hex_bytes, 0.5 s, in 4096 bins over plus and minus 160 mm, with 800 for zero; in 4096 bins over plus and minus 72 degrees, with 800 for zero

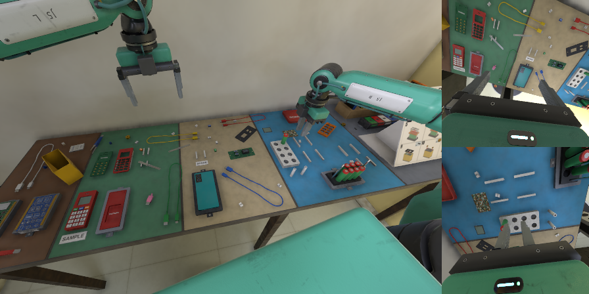R 316 436 499, 0 100 0, 20 0 -98, 25. L -172 240 414, 0 100 0, 94 0 33, 110. Base. Camera 560, 0 73 68, 100 0 0

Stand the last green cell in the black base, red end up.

6BC61E93B7F3801800C60800800800800800800000800800800
